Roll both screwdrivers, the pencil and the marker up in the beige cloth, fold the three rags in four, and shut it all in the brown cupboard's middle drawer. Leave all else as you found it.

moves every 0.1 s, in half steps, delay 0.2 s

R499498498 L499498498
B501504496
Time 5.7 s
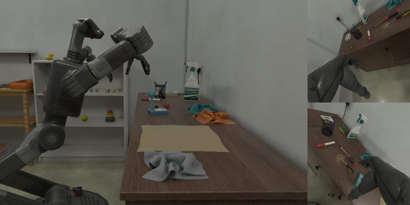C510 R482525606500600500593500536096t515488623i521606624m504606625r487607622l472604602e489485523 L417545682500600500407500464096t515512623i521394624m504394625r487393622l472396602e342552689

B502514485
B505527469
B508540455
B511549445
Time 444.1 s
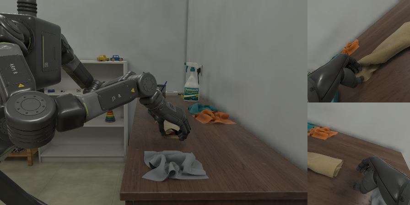C510 R521566454498591542600500503040t515520624i521575626m504575625r487575622l473577609e439536380 L513573537521598501402521497015t515468624i521438625m504438625r488437622l472435610e423549590

L498498501
hold
L498500501
L498504501t500501500
L498506501i500499501
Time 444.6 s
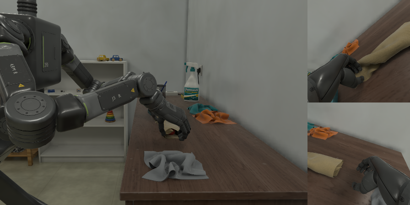C510 R521566454498591542600500503040t515520624i521575626m504575625r487575622l473577609e439536380 L513574537521598501402521497015t515468624i521438625m504438625r488437622l472435610e423549590

L498502501
hold
hold
hold
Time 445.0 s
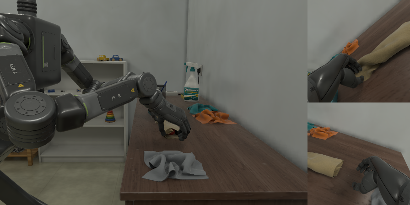C510 R521566454498591542600500503040t515520624i521575626m504575625r487575622l473577609e439536380 L513574537521598501402521497015t515468624i521438626m504438625r488437622l472435610e423549590

hold
L498502501t500502500i500500499
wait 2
Lt499502501
Lt500502501i500499500r500502500l500502500
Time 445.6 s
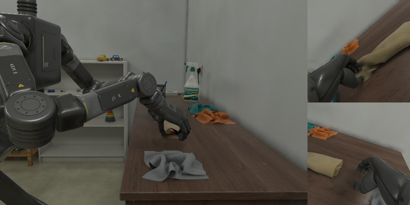C510 R521566454498591542600500503040t515520624i521575626m504575625r487575622l473577609e439536380 L513574537521598501402521497015t515468624i521438625m504438625r488437622l472435610e423550590

Lt500495499i500502499m500502499r500506500l500506500
Lt501489497i500506499m500504499
L496502501
L492502500t501494498i500504499l501502500
L485500500t500501500i500501500r500502500l501502500
L484500501t499504501
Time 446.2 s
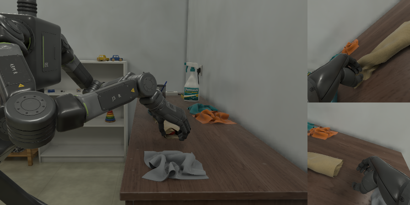C510 R521566454498591542600500503040t515520624i521575626m504575625r487575622l473577609e439536380 L512574537521598501402521497001t516458621i521442624m504441624r488443622l472441610e422550590

L484500501t499505502i500499501
L484502501t499504502i500498501m500500501
L481502499t500503502r500501500l500501500
L481504499i500499500l500502500
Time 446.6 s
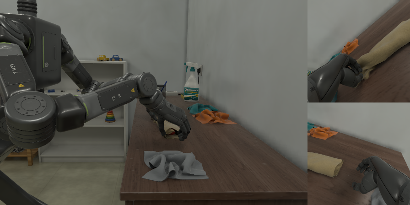C510 R521566454498591542600500503040t515520624i521575626m504575625r487575622l473577609e439536380 L509575537521598501402521497006t515462623i521441625m504441625r488444622l473442610e420550591

L481504499i500501500m500501500r500502500
L484504501i500501500l500502500
L484504501m500501500
L488504501m500501500r500501499
